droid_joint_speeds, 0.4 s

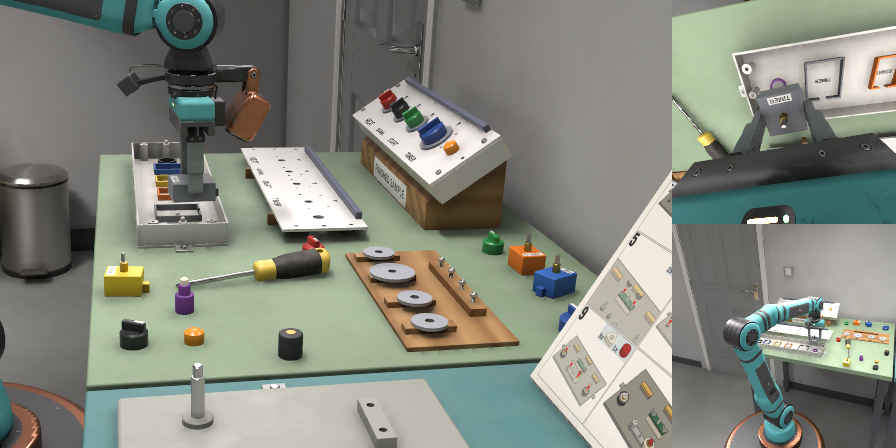R joints -4 -21 122 0 79 -20, 438 23 82, 0 -1 -100, -40 91 -1, 53. Base. Camera 774 -1249 448, -10 95 -31, 99 11 4

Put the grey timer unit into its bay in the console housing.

[-0.33, -0.07, 0.14, 0.00, -0.06, 0.48, 0.61, 0.000, 0.000, 0.000]
